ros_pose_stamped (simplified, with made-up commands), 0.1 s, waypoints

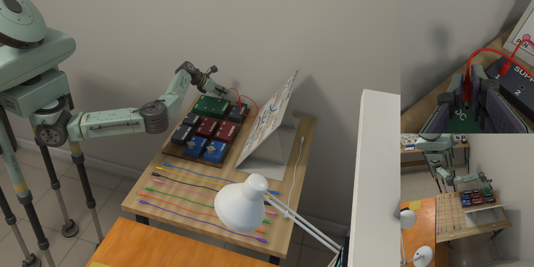R 522 718 91, 44 65 -62, 84 -54 2, 10. Base. Camera 1273 -654 1059, -43 66 -61, 84 54 0
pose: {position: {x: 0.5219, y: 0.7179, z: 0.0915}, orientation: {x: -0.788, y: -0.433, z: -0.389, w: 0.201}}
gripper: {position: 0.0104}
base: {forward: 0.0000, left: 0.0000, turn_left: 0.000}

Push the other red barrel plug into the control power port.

pose: {position: {x: 0.5228, y: 0.7184, z: 0.0825}, orientation: {x: -0.790, y: -0.431, z: -0.388, w: 0.199}}
gripper: {position: 0.0002}
